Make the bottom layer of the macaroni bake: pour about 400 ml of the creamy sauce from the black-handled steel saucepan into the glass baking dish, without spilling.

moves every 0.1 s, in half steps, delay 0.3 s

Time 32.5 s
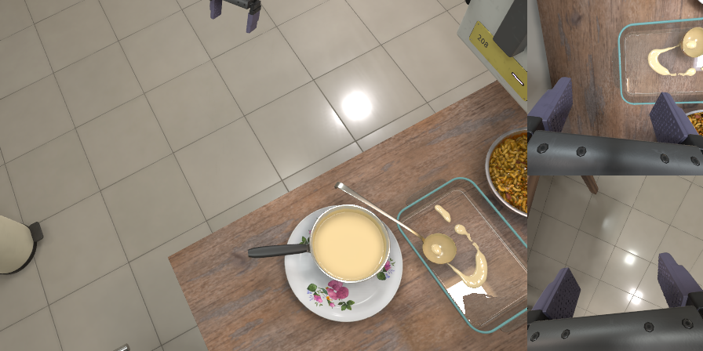C568 R455723440476589461412497548094e518716510 L620725267470593478472514595094e714674292

hold
B500500506
B500500521
B500500539
B500500551
B500500552
B500500544
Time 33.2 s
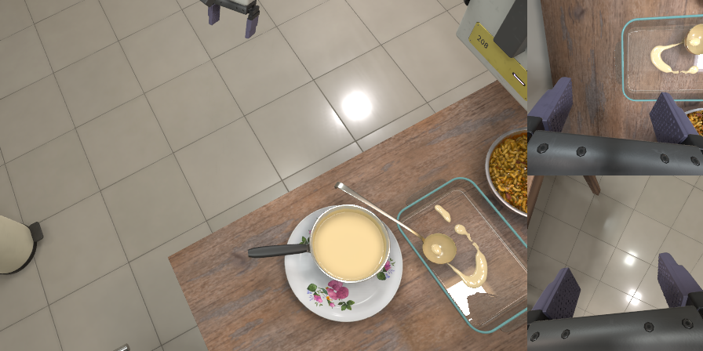C568 R454723432478589461410497544094e516716507 L626725266471593476468514594094e717674294

B500500528
hold
hold
hold
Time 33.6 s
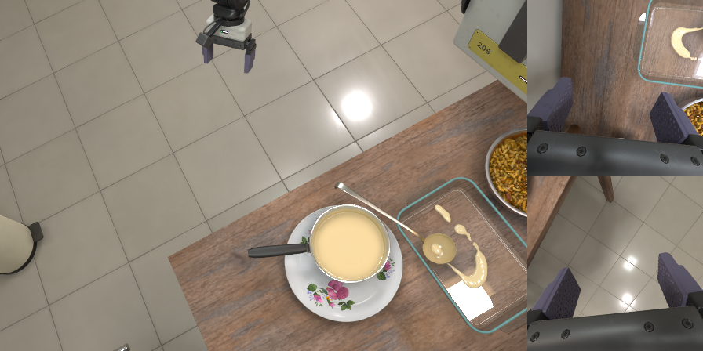C568 R453723408483589458405497532094e503716489 L645725267475593473456514589094e733674308

hold
hold
hold
hold
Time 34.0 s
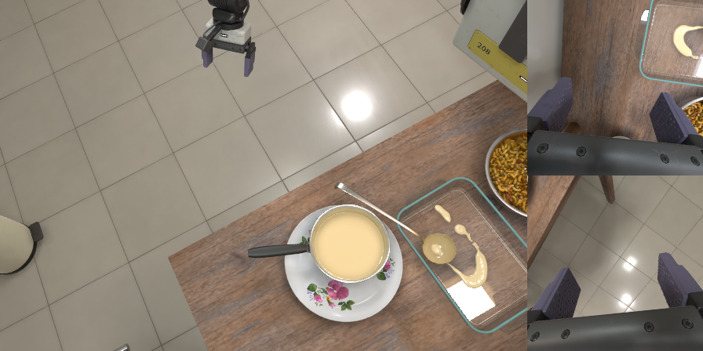C568 R453723406484589458405497530094e502716487 L648725267475593472454514588094e735674310

R505504487497498499500
R511510470494494502500
R520516448488490503500
R528522430483488504500
R531528418482486505500
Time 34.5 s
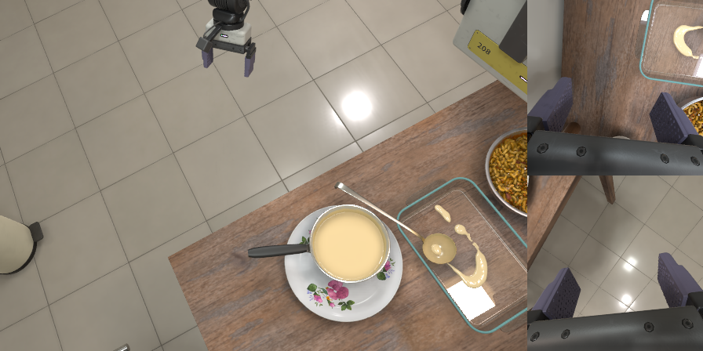C568 R453723405484589457405497530094e502717486 L648725267475593472454514588094e735674310

R534528411480484506500
R536528410479484505500
R538528411479484505500
R537528409480484506500
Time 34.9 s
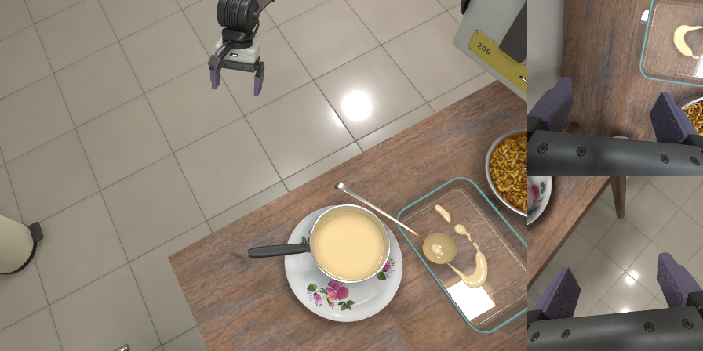C568 R458727393485584448403497523094e501722482 L648725267475593472454514588094e735674310

R536530410479484505500
R536528410479484505500
R535528413480484506500
R537528412480484506500
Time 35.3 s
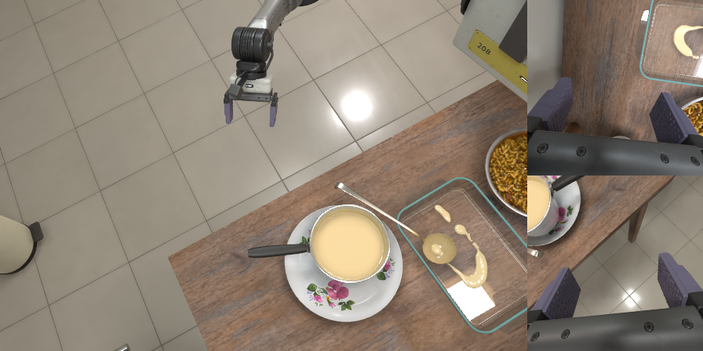C568 R466733373489574434401496512094e500730472 L648725267475593472454514588094e735674310

R537528412479482505500
R537528412479482505500
R537528412479484505500
R534526419482486505500
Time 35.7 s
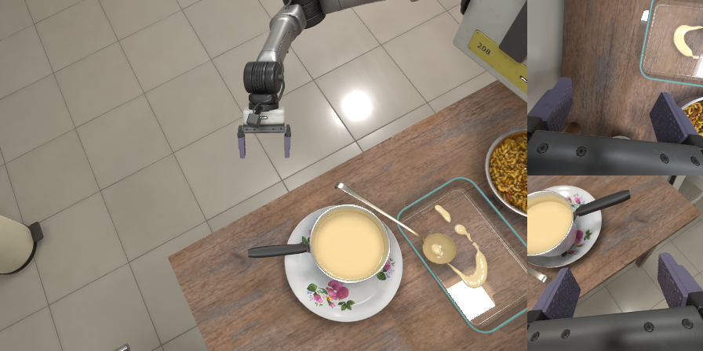C568 R474740353495563423400492500094e501738461 L648725267475593472454514588094e735674310

R531522428482488505500
R522518447485490503500
R515512465491494501500
R506504484
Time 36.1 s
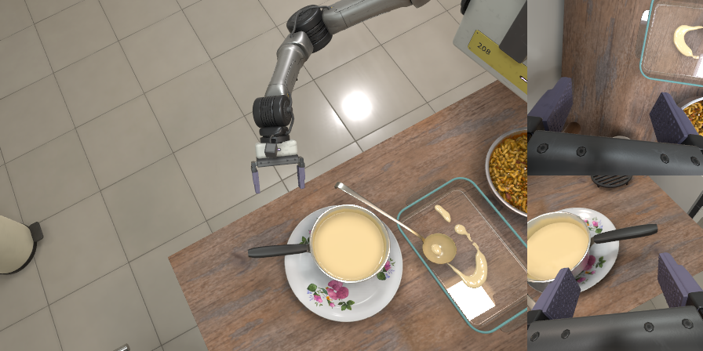C568 R482746334504550414401488488094e504746447 L648725267475593472454514588094e735674310

hold
R500500500
hold
R500500500498498501500
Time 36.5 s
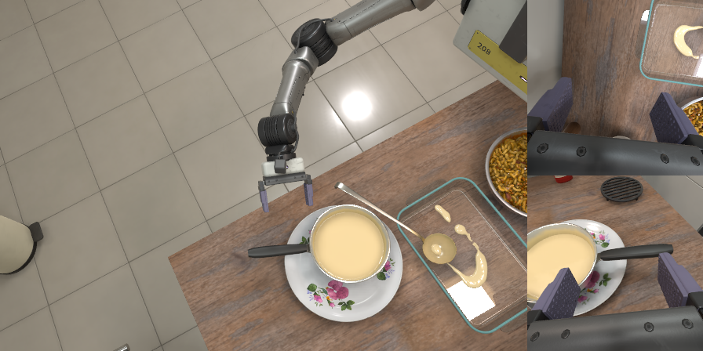C568 R486749323509542410403485484094e506750440 L648725267475593472454514588094e735674310

R498504497497498507500
R497510495495496511500
R493518490491494518500
R489526488487492523500
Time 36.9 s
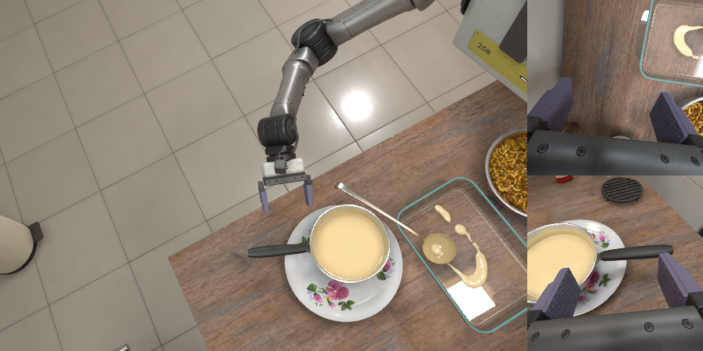C568 R486749323509542410403484483094e506750440 L648725267475593472454514588094e735674310

R488528486485492527500
R488528486484492530500
R490530485484490530500
R490532485484490530500
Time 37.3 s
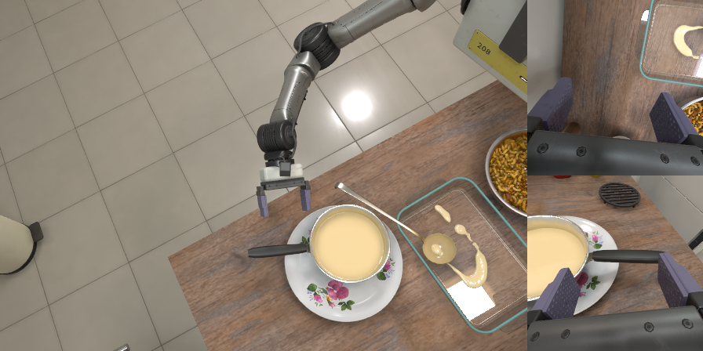C568 R484754321508536407407468480094e508753439 L648725267475593472454514588094e735674310

R490530485484490530500
R490530485485492532500
R490528482486492529500
R493528476488492525500
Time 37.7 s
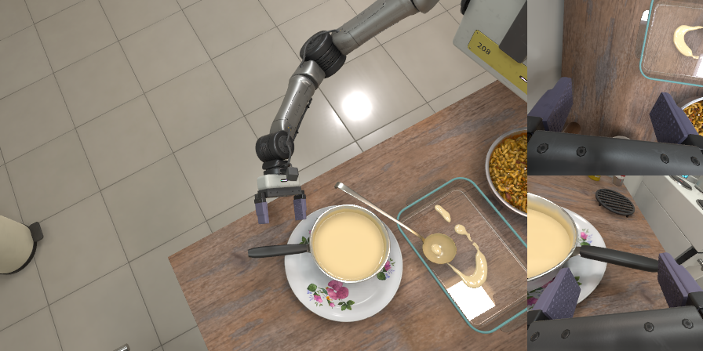C568 R482760317507526404419445479094e512758436 L648725267475593472454514588094e735674310

R498522458492494517500
R502518443496498508500
R504512446
R503510459
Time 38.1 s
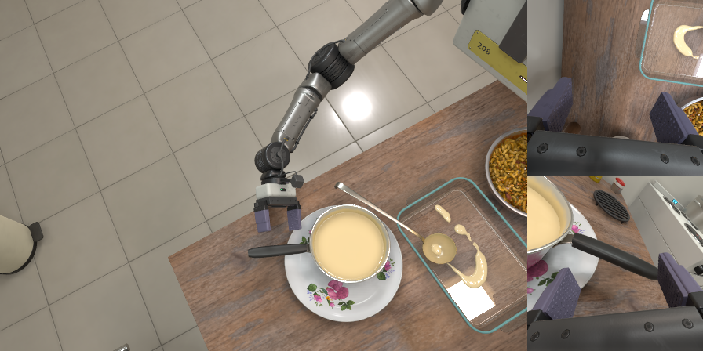C568 R480767313509518402433429481094e517763429 L648725267475593472454514588094e735674310

R501508470
R502504474
R502504474
R501504477
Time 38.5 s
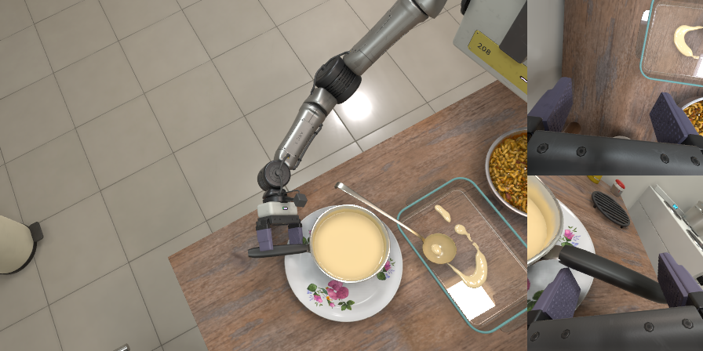C568 R481769302509517402434427481094e521761417 L648725267475593472454514588094e735674310

R501504487
hold
hold
hold
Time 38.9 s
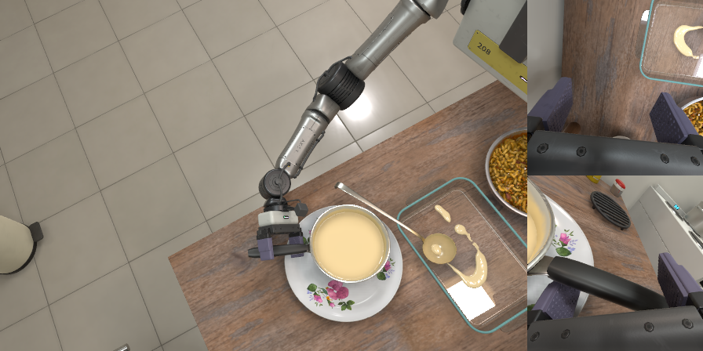C568 R481770297509517402434427481094e523759411 L648725267475593472454514588094e735674310

R500500500500500500478
hold
hold
hold
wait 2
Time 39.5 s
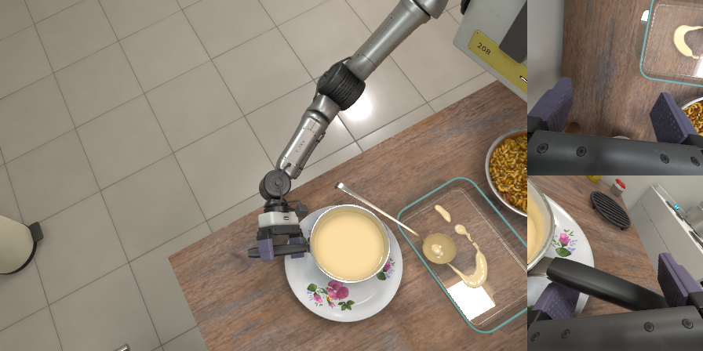C568 R481770297509517402434427481094e523758410 L648725267475593472454514588094e735674310

hold
hold
hold
hold
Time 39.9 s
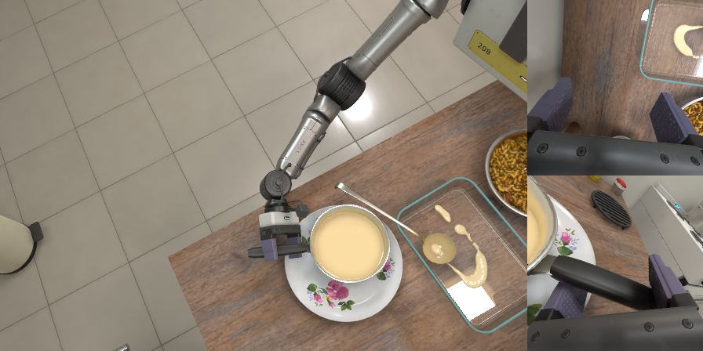C568 R482771297509517402435427481074e523759410 L648725267475593472454514588094e735674310

R496492498
R495488496498500497500
R494486495495500493500
R492486496494500492500
R494486495496502491500
R495486493497502488500
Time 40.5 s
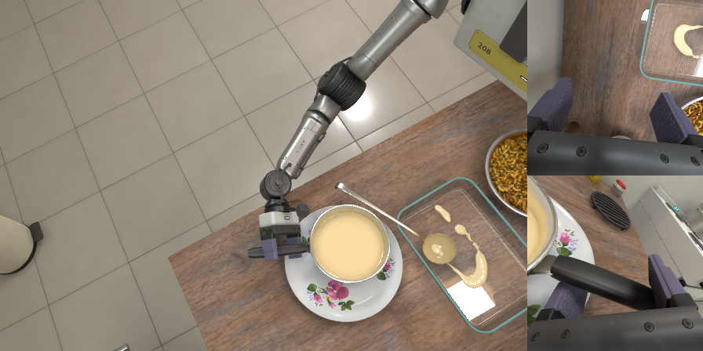C568 R482771297509517402435426481074e523759410 L648725267475593472454514588094e735674310

R494482492494502487500
R493472490493502483500
R493452483490500482497
R494434477489498483500
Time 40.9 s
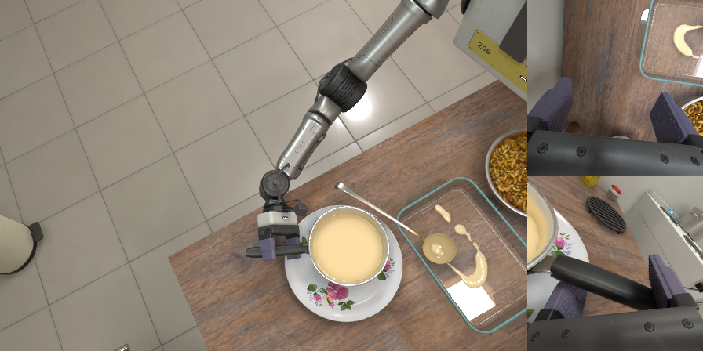C568 R481769296509512401435426485075e524758408 L648725267475593472454514588094e735674310

R507424468492494481500
R526426460495492479500
R549446462498490479500
R566470469500490483500
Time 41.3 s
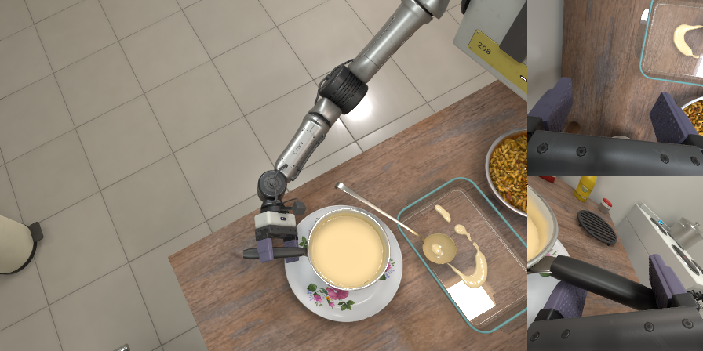C568 R480759293510505401435425490075e524756405 L648725267475593472454514588094e735674310

R580488475501488484500
R584492477501488484500
R584494477501488484500
R582492475500488483500
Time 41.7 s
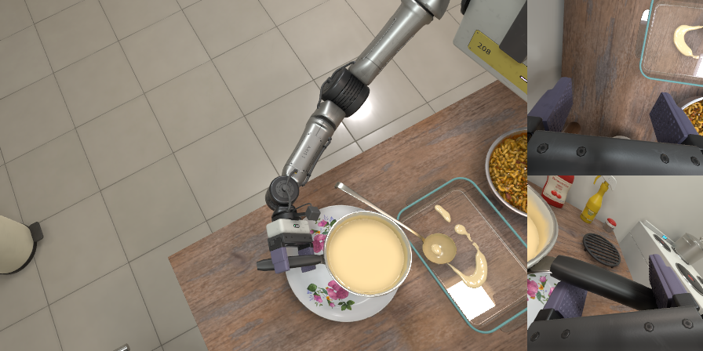C568 R492750286517503401434426486075e524753402 L648725267475593472454514588094e735674310

R582494475502488482500
R585494476503488483500
R585494476503488483500
R584494477503488483500
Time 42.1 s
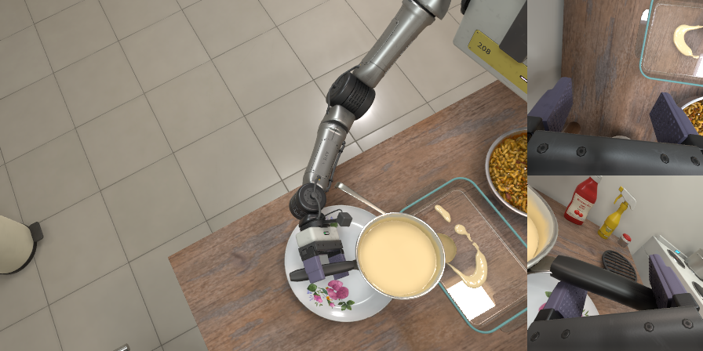C568 R509750282524503403435426482075e528758401 L648725267475593472454514588094e735674310

R578488476503490486500
R572480475502490492500
R564472476499492498500
R557464478498492501500
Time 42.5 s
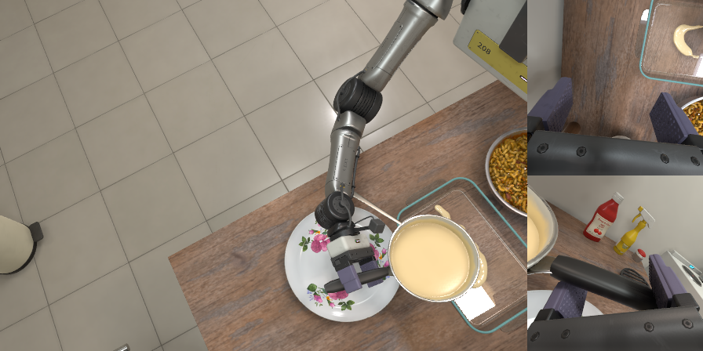C568 R530750276532502405437426477075e533760399 L648725267475593472454514588094e735674310

R553464478499494503500
R550464481498494501500e509484477
R542468481497494499500e510486479
R536476485501494497500e508488483
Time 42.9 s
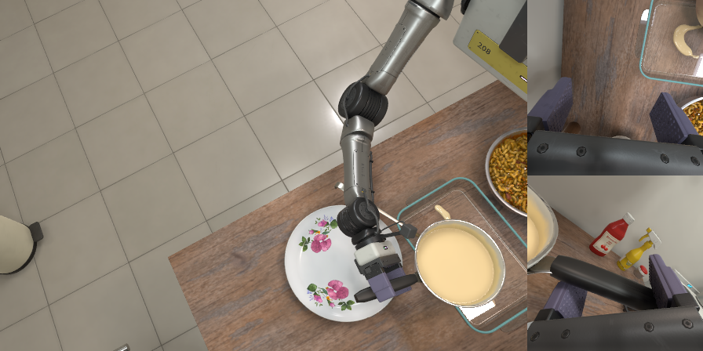C568 R543746272536502407446419477075e536759395 L648725267475593472454514588094e735674310

R524482489503498493500e505490487
R514484493503498491500e503492491
R505488494e501494494
Re501496497
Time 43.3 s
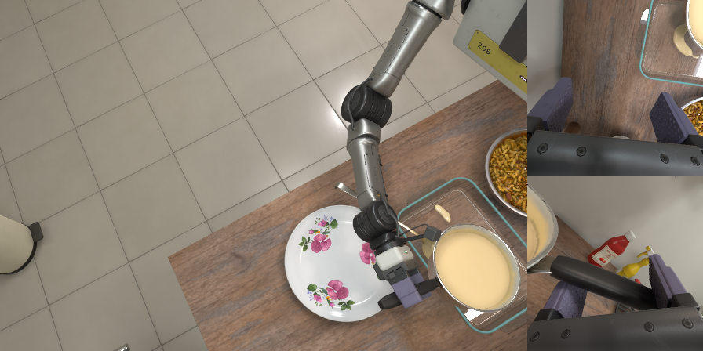C568 R554740268540502408457412479075e538756390 L648725267475593472454514588094e735674310

hold
R499496498
hold
hold
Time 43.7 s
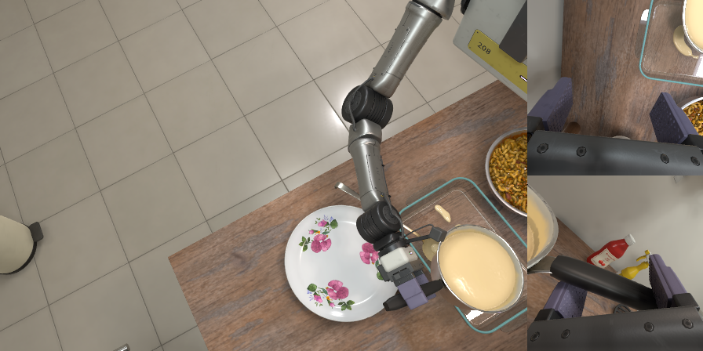C568 R555739268541502409459411479075e538755389 L648725267475593472454514588094e735674310

R498494497507500485500
hold
R498494497507500485500
hold
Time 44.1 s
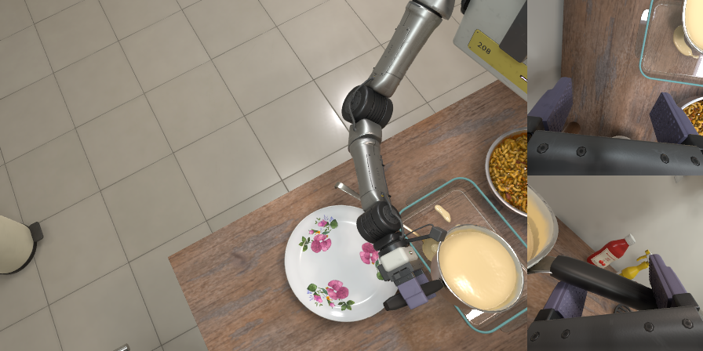C568 R555739268541502409459411479075e538755390 L648725267475593472454514588094e735674310

R498494497506500484500
hold
R501494497
hold
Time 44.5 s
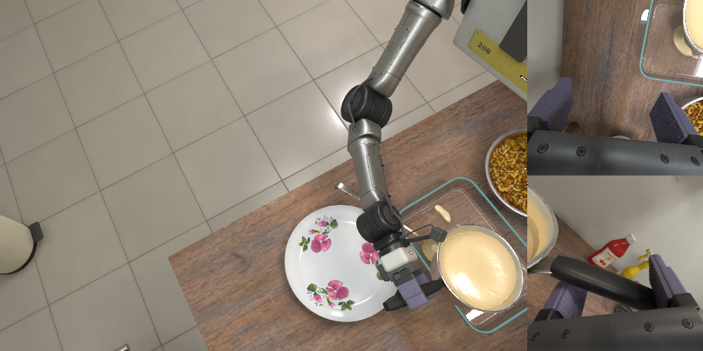C568 R555739268541504409459412478075e537754390 L648725267475593472454514588094e735674310

hold
hold
hold
R498494497507500485500
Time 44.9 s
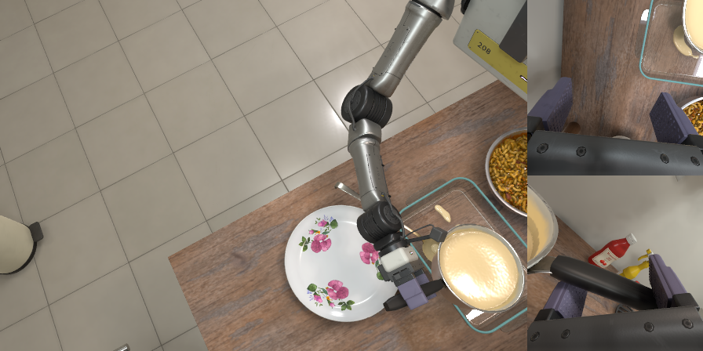C568 R555739268541503409458412478075e538755390 L648725267475593472454514588094e735674310

hold
hold
hold
hold
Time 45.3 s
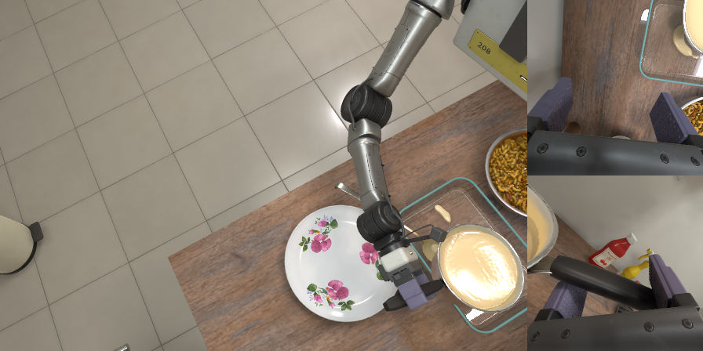C568 R555739268541504409458412477075e537754390 L648725267475593472454514588094e735674310

hold
hold
hold
hold
